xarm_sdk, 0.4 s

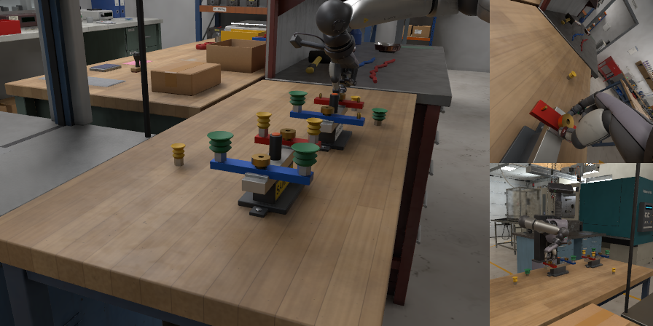R 406 -422 972, 0 1 -100, -33 -94 0, 9, tips 11 25 104, 13 57 105, 5 37 53, -8 35 48. Base. Camera 333 636 1204, 25 -90 -37, -96 -28 2
arm.set_servo_cartesian([405.5, -422.2, 972.2, -179.7, 0.3, -19.1])
arm.set_gripper_position(97)
arm.move_thumb(10.7, 25.3, 103.6)
arm.move_index(13.3, 57.0, 104.6)
arm.move_middle(5.3, 37.2, 53.1)
arm.move_ring(-8.3, 35.2, 47.6)
base.move(0.0, 0.0, 0.0)

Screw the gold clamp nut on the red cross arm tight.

arm.set_servo_cartesian([407.1, -423.1, 972.9, -179.8, 0.0, -59.9])
arm.set_gripper_position(0)
arm.move_thumb(20.2, 68.0, 75.7)
arm.move_index(22.3, 13.8, 75.7)
arm.move_middle(5.4, 37.7, 52.5)
arm.move_ring(-8.2, 35.3, 47.5)
base.move(0.1, -0.2, 0.0)
